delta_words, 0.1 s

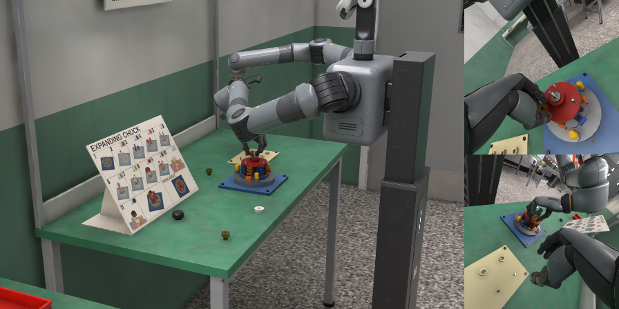R 28 641 2440, 1 100 0, -13 0 -99, 40, tips 17 18 124, 26 75 125, 6 75 125, -13 40 66. L 77 701 2222, 0 100 1, -99 0 16, 19, tips 20 -28 124, 25 -64 126, 6 -63 125, -14 -43 56. Base. Camera 813, 0 31 95, 100 0 0

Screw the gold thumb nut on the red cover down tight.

R right 0 open 1t500500500i500500500m500500500r500500500 L near 1 tipaway 0 open 2t499501500i500498500m500498500r500500500 B500500500
